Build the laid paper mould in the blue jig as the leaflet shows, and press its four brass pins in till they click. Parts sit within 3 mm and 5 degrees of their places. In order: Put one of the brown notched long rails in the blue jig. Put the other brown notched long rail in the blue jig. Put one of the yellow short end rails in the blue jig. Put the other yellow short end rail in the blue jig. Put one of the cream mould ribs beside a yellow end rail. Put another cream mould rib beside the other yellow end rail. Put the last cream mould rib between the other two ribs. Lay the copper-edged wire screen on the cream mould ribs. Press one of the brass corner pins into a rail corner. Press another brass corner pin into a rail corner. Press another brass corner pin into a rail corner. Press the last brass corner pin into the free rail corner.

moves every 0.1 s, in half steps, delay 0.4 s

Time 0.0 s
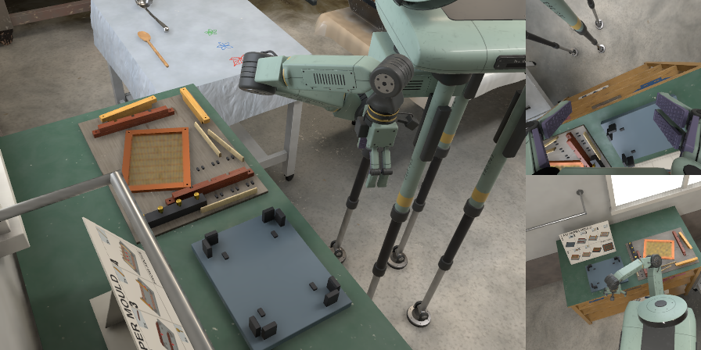C545 R568692456500600500510500401120e503667509

hold
B502498503
B507492512
B514485524
B521477536
B527471545
B531467551
B534465557
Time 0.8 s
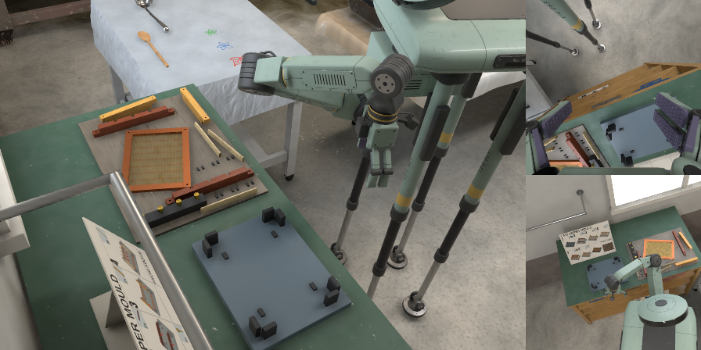C545 R568692456500600500512500401120e503667508

B535464559
B535464559
B534465557
B531469551
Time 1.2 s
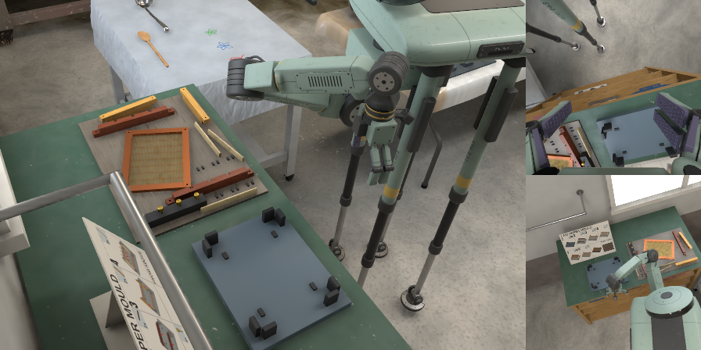C545 R566692458500600500524500403120e495667501

B525474542
B520479534
B513486522
B506493511
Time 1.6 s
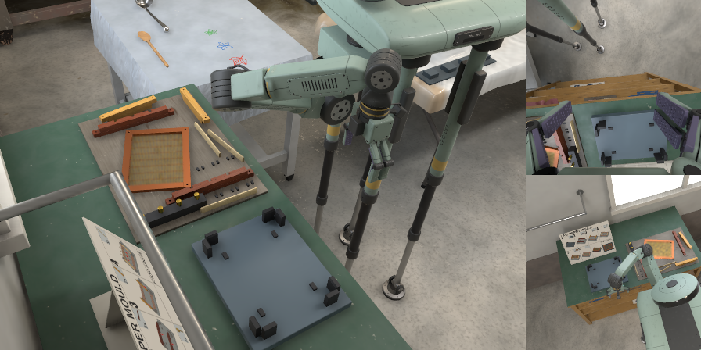C545 R564692460500600500541500409120e487667490

hold
hold
hold
hold
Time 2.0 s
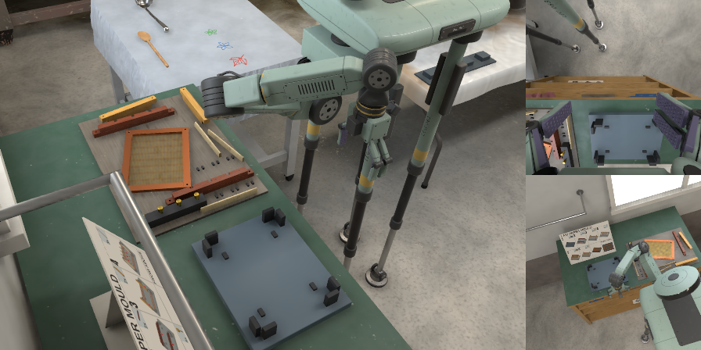C545 R562692461500600500550500414120e482667483

hold
R493502502500500500460
R483506504500500500460
R458512510500500500460e466502545
R434518516500500500460e446502575
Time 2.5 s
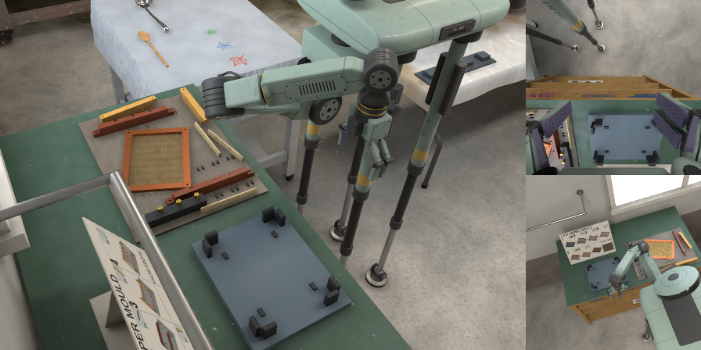C545 R563692461500600500550500414120e483667482

R407526524500500500460e432510604
R394530527500500500460e431514627
R385532531500500500460e441514644
R383532530500500500460e456514648
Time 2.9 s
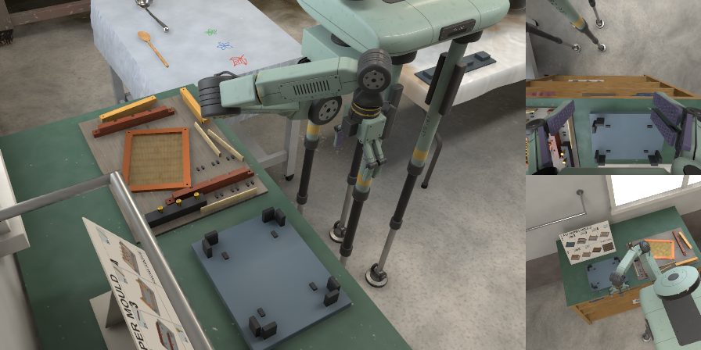C545 R558694462500600500550500414110e479668487

R383532528502500500460e472514643
R383534530501500502466e485514639
R385534531e499508632
R383532530e513500627
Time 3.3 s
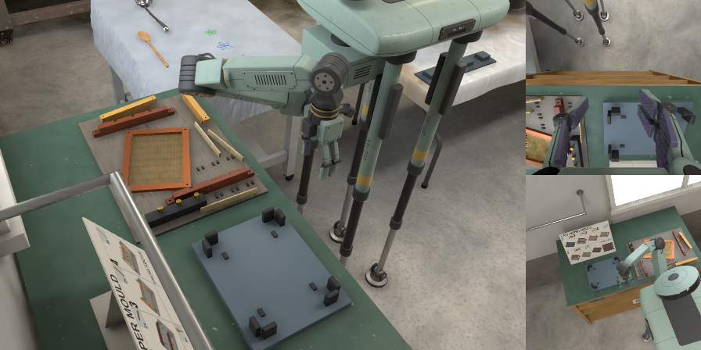C545 R539699467500600500550499414079e464671513

R383532528e524494616
R381536530e521510596
R385540529e521510580
R397544525e520508561
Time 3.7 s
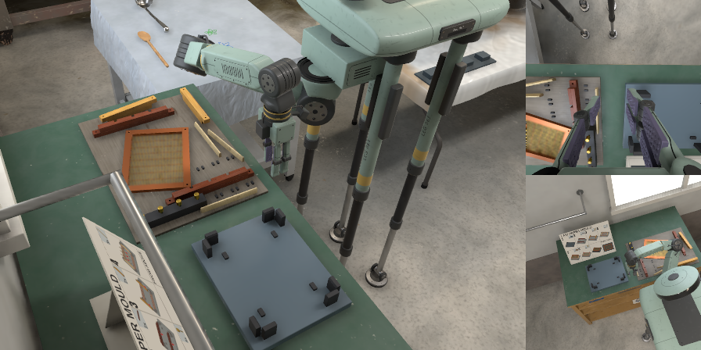C545 R511708474501600500551500414038e460674544

R416544520
R445540513
R470532505
R490524499
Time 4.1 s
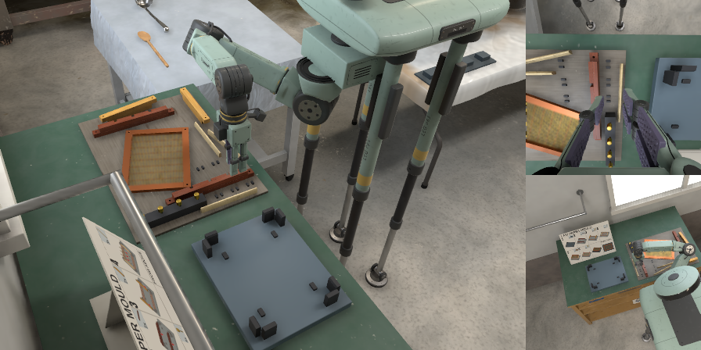C545 R486715480501600500551500414031e464676565

R498516500
R500508500
hold
R500500498
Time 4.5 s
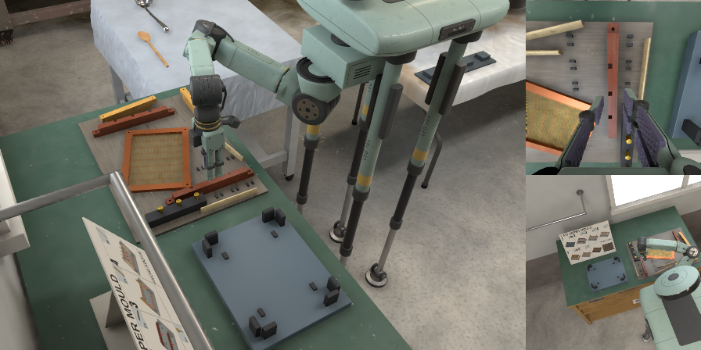C545 R473724483500600500551500414031e465681572

hold
hold
R500514500
R501528502
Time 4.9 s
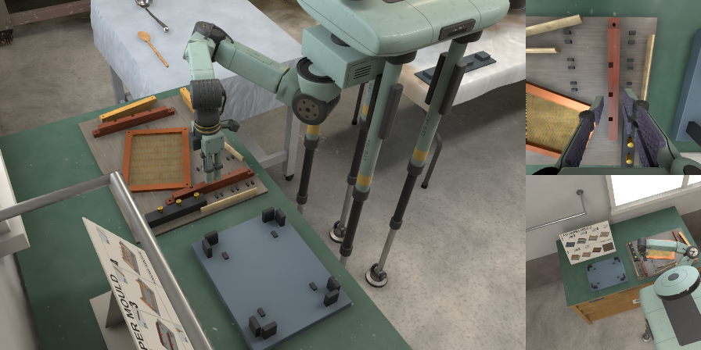C545 R472726483500600500551500414031e465682572

R501534502
R500532500
R500528500
R500522500
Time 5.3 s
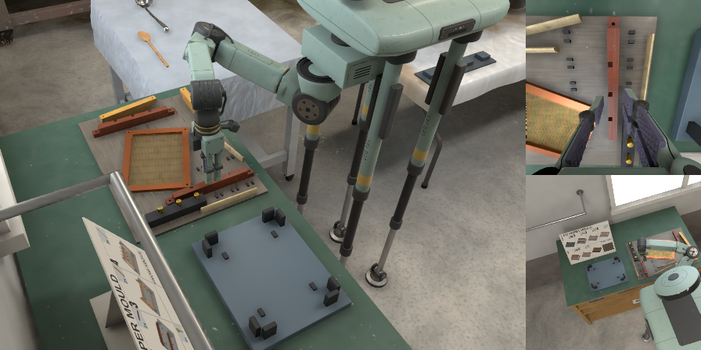C545 R472726483500600500551500414031e465682572

R500514500
R500508500500498500469
R500504500
R500502500
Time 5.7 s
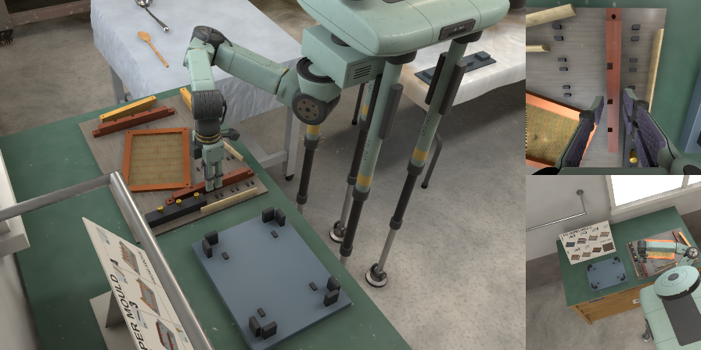C545 R472734483500600500550500414031e464686572

hold
hold
R500484500
R500464500
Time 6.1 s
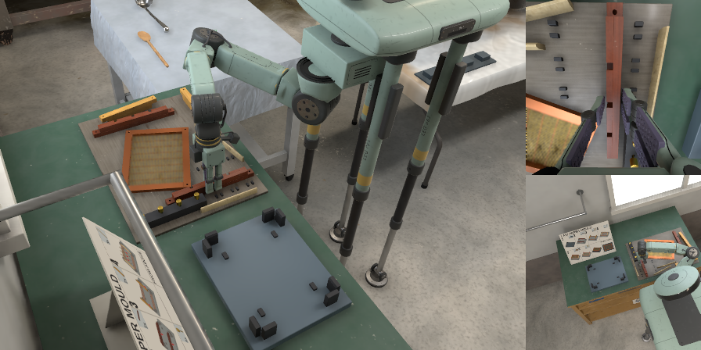C545 R472736483500600500551500414027e464687573

R500440500
R501426496500502500500
R505426481500510500500
R510436461500522500500
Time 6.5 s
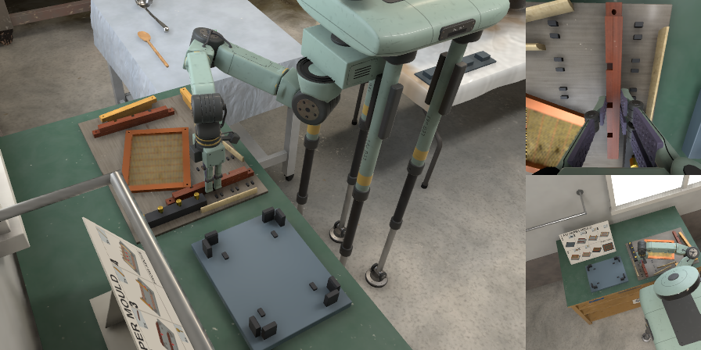C545 R473736483500600500551500414020e464686572

R518462430500540500500
R525484401500556500500e495438406
R531496380500566500500e487462381
R532498368498574500500e485484366
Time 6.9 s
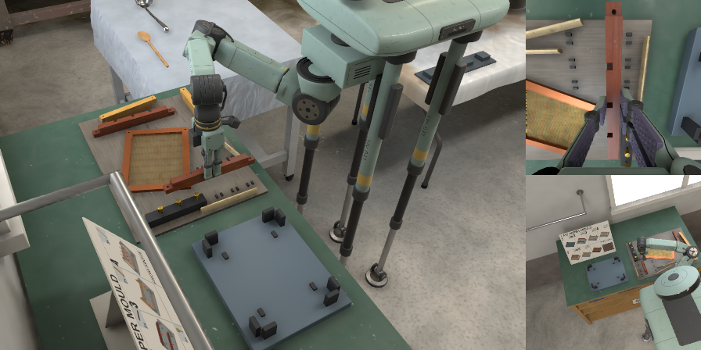C545 R473721482500600500549500413019e465679570

R533502364498576500500e488502359
R535502362498578501500e503502360
R535502364498576501500e512510363
R535502364498576501500e526506366
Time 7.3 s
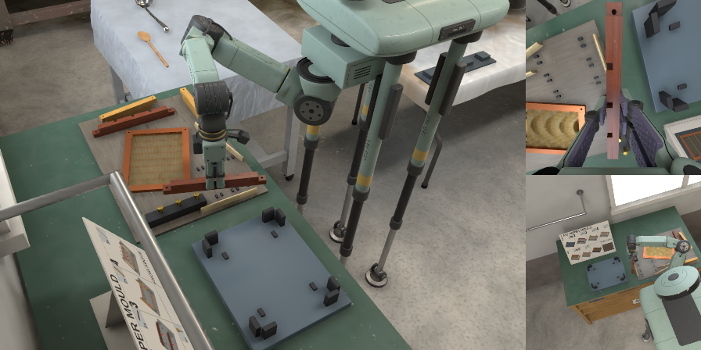C545 R477716466500600501519501402019e463668550

R533506370498574501500
R529508379498568501500
R523514403498554501500
R515520434498538501500
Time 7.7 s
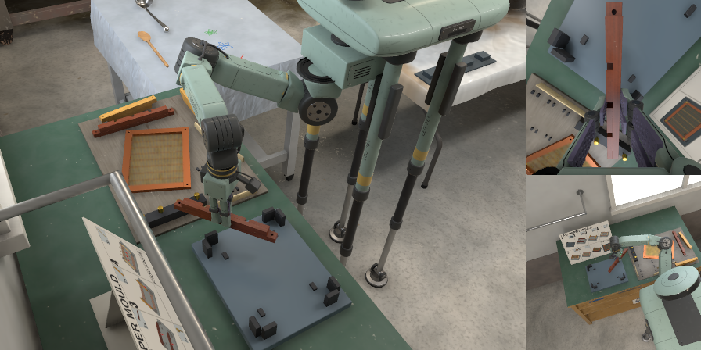C545 R485715437500600501463501407019e464668519

R507520465498522501500
R501518488
R500514498
hold
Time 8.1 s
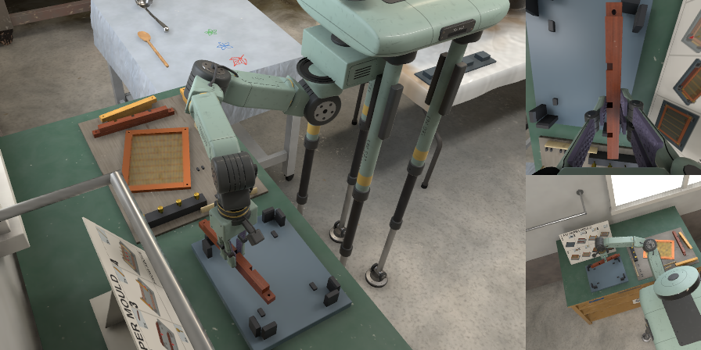C545 R492717408501600501420501441019e473668495

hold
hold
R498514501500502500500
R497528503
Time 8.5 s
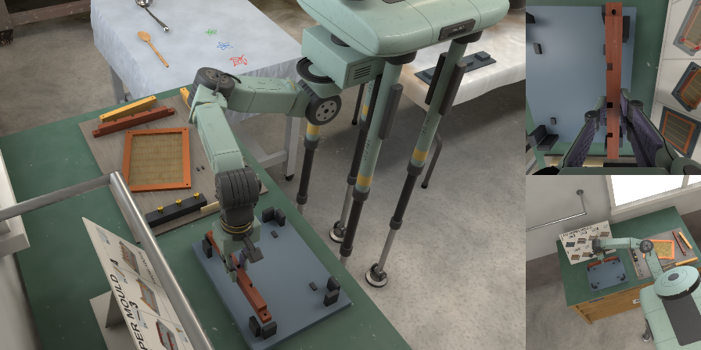C545 R493721403500600500414500449019e475669491

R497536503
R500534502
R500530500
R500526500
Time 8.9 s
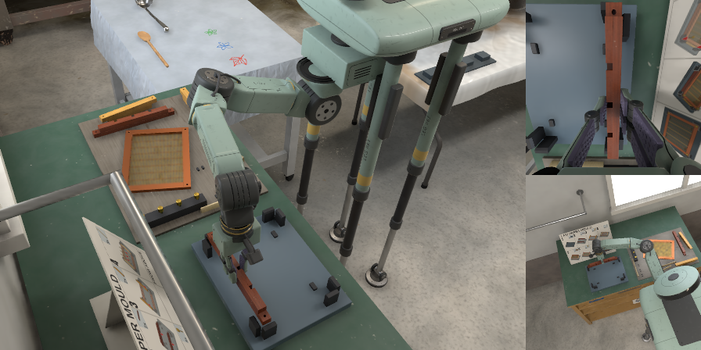C545 R493723404500600500414500449019e474670492

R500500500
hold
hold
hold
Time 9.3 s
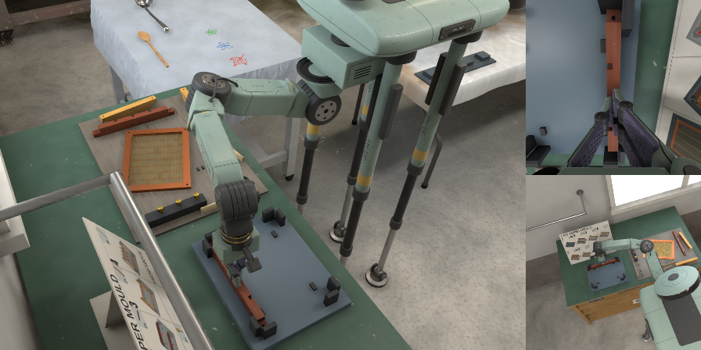C545 R493729404500600500414500449000e473673492

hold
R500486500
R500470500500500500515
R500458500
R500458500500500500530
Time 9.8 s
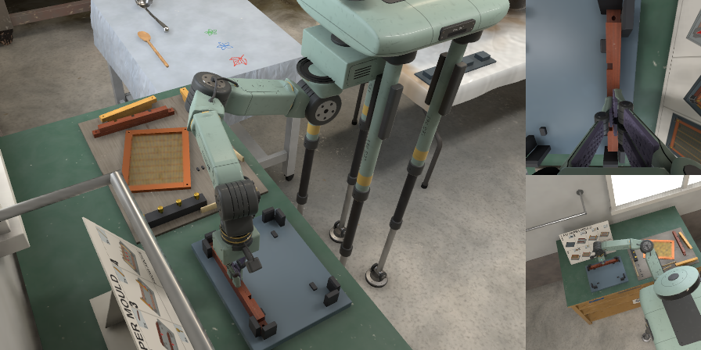C545 R493729404500600500414500449000e473673492

R500464500
R500470500500500500528
R500476500
R500486500
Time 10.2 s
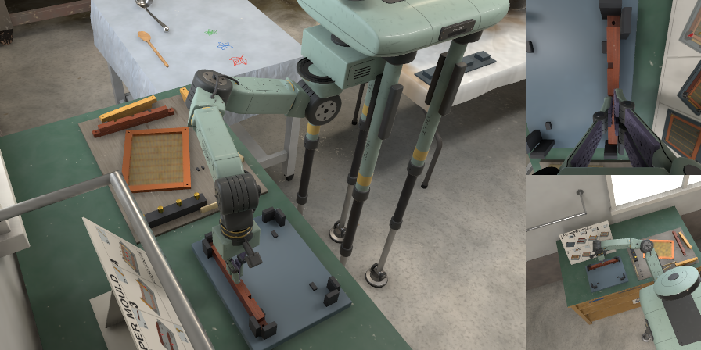C545 R493725404500600500414500449001e474671492

hold
hold
hold
R497500505500502500491
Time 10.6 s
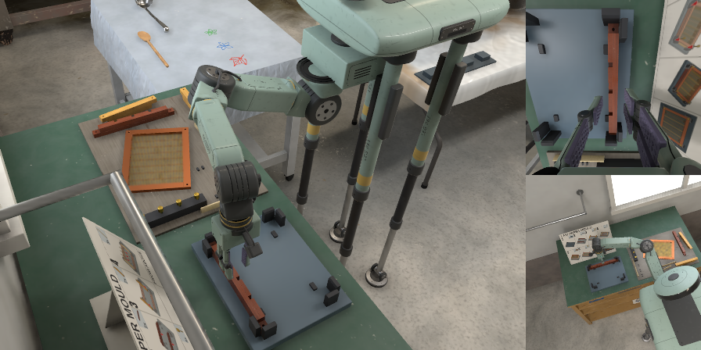C545 R493717404500600500414500449039e475668492

R492500516500506500500
R477500542500512500500
R462500567500520500500e459516562
R446500591500528500500
R438502604500532498500
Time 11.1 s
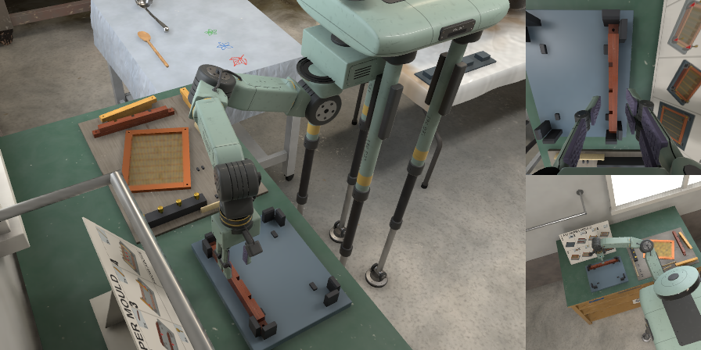C545 R493716404500600500414500450040e475667492

R437500610502534499500
R435502616502534500500
R434502615502534500500
R434502613502534499500
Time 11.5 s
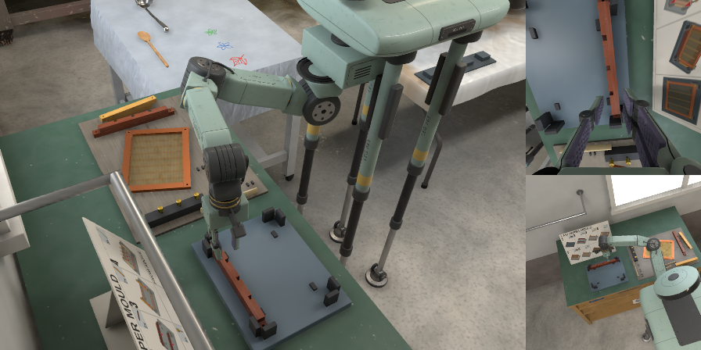C545 R485716418500600499407500463031e467669506

R434502615502536499500
R436502614502536499500
R436502614502534500500
R436502614502534500500
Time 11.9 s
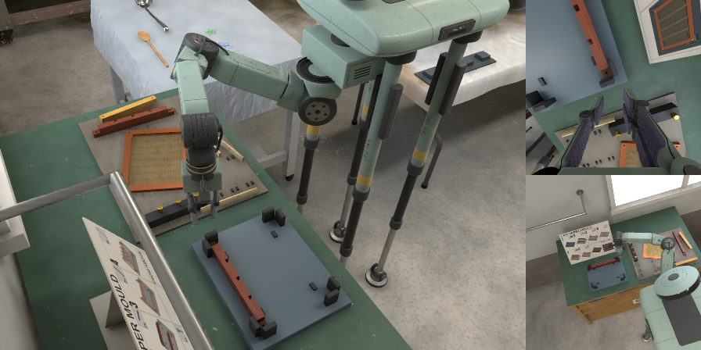C545 R471716441499600499401499487031e463667531

R434502615500536500500
R434502613500534498500
R434502613502534499500
R436502614502534500500
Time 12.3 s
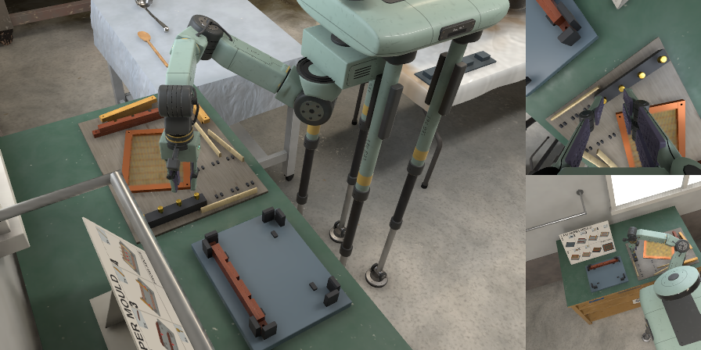C545 R457717466500600500401500513031e464668555

R436502612502534500500
R435502611502534500500
R434502613502536500500
R435502616502536500500
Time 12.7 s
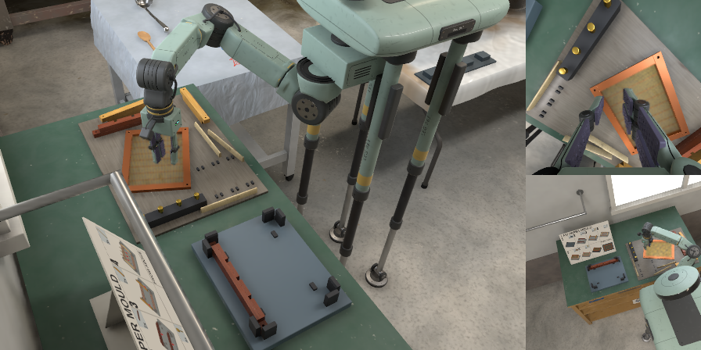C545 R444717487500600499406501535031e471669575

R436502612502534500500
R437504610500532500500
R437510608500532502500
R444516597501530502500
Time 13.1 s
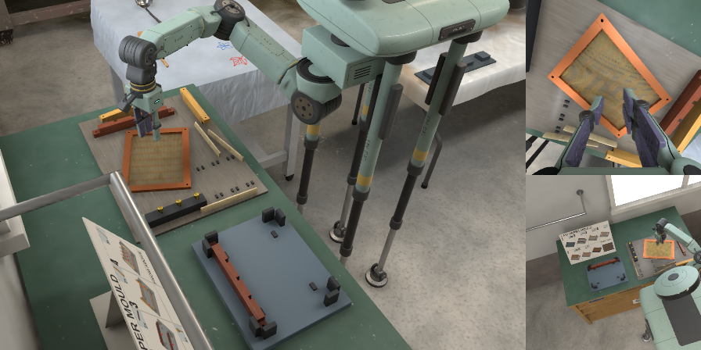C545 R428718515500600500421500561031e479671588

R457522574502524500500
R471526550502516500500
R482526529
R493522511
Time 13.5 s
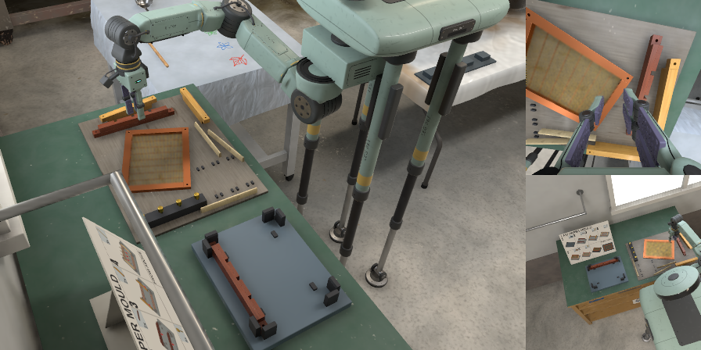C545 R414719539501600499438501579031e484673595

R498514500
R500508498
hold
R500502500500502500500
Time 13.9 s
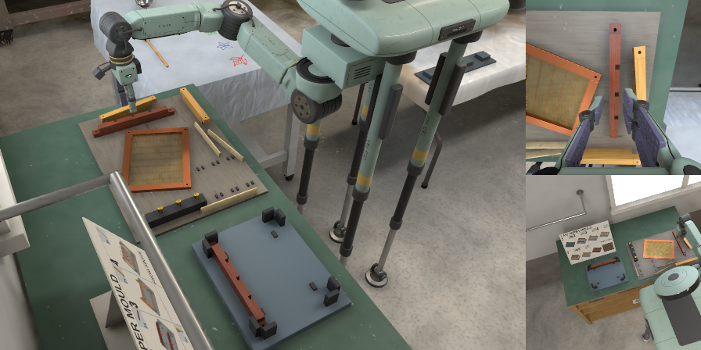C545 R407724551501600500449501586031e484676597

hold
hold
hold
hold
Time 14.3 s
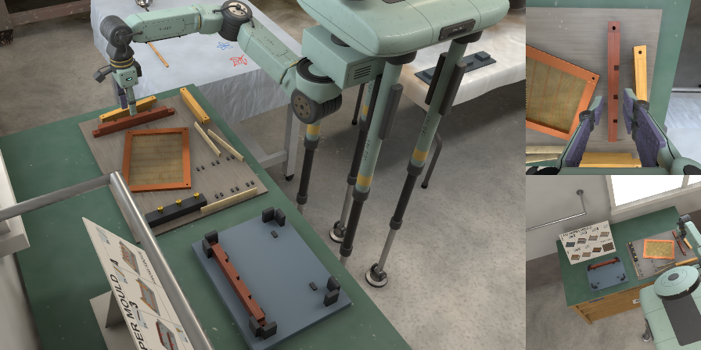C545 R407726551500600500449500586031e484677597

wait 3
R504500501
R508502502
R506512501
R502526500
R500534500
R500534500
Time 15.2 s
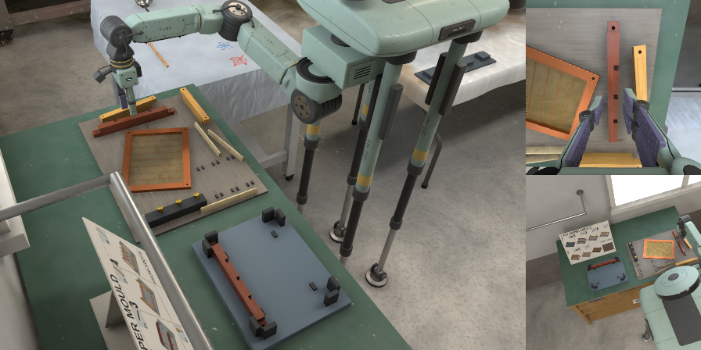C545 R407726551500600500450500586031e484677597

R500528500
R500522500
R500514500
R502508500500498500469
